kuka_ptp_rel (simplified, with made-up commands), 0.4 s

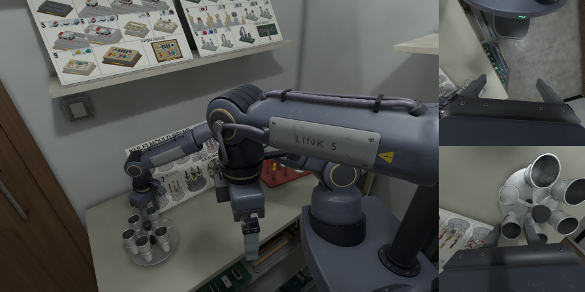R joints 8 62 -3 44 -19 69 31, 663 -322 100, 4 -3 -100, 56 83 0, 49. L joints -41 20 0 86 -15 88 43, 377 24 376, 0 0 -100, 0 100 0, 110. Torso joints 586. Base. Camera 424 317 727, -5 -86 -51, -99 11 -9

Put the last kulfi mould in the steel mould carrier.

R: PTP_REL {A1 -0.30, A2 -0.72, A3 0.00, A4 -0.33, A5 0.09, A6 1.09, A7 -0.11}
R: GRIP(54.4)
